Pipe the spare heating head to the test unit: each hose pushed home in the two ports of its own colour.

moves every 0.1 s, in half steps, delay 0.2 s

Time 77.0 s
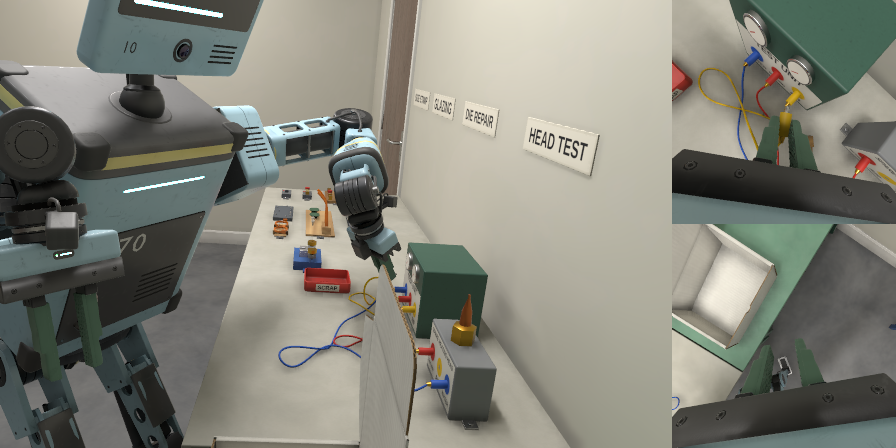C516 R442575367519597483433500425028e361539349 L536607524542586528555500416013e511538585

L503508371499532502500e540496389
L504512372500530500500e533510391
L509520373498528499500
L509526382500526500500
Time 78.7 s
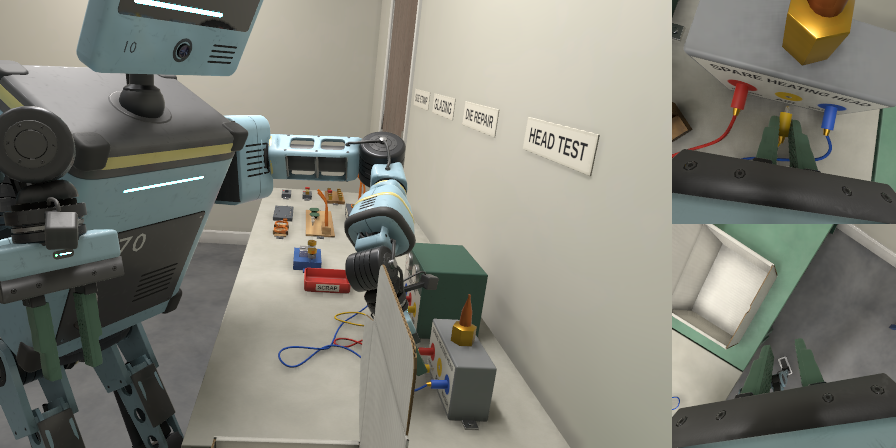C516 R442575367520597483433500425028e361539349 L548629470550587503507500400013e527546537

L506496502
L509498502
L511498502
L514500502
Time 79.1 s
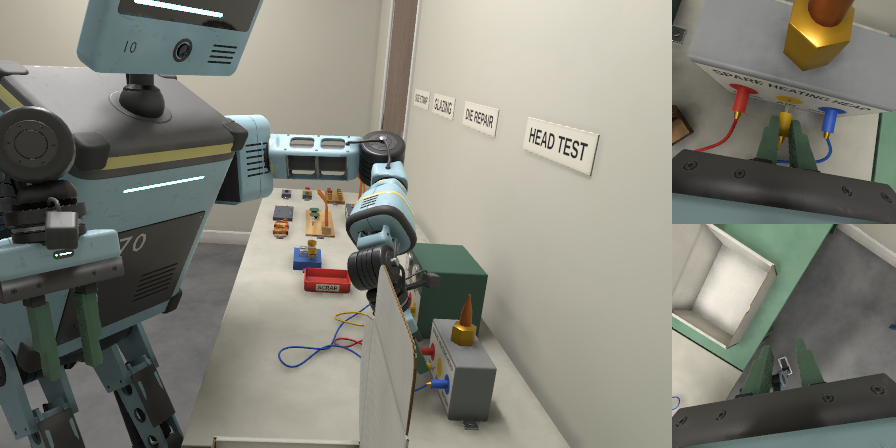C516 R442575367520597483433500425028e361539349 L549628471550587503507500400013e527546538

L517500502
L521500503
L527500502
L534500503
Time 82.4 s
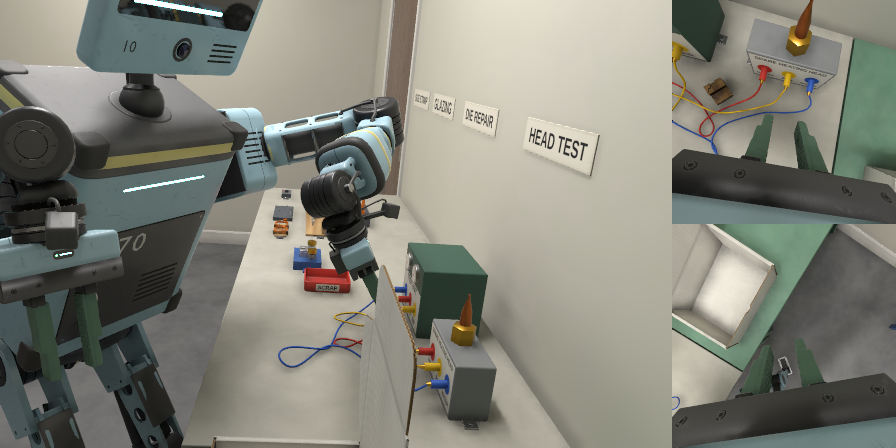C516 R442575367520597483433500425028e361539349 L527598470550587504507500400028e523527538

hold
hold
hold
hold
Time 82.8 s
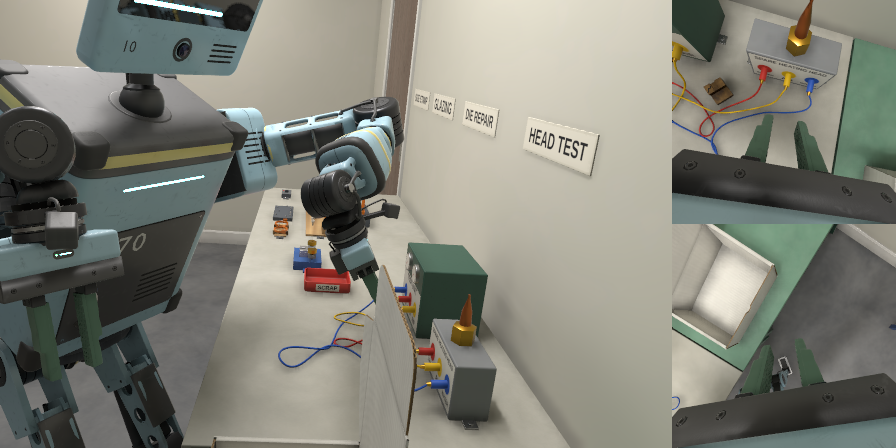C516 R442575367520597483433500425028e361539349 L527598470549587504507500400028e523527538

hold
hold
hold
hold
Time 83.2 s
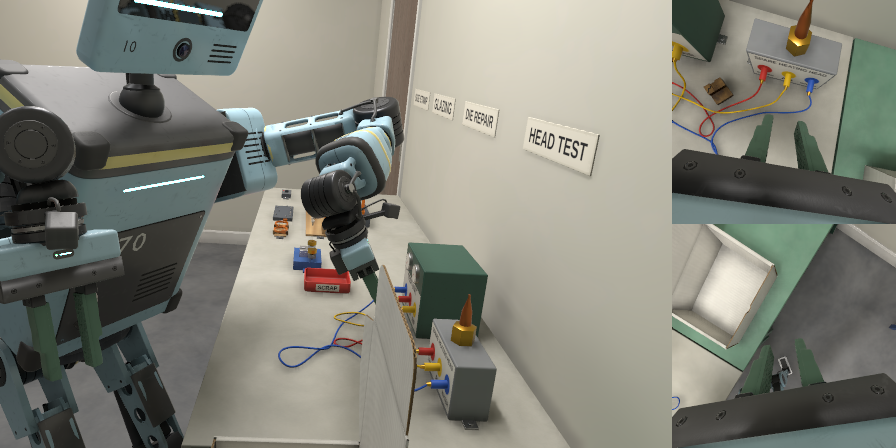C516 R442575367520597483433500425028e361539349 L527598470549587504507500400028e523527538

done
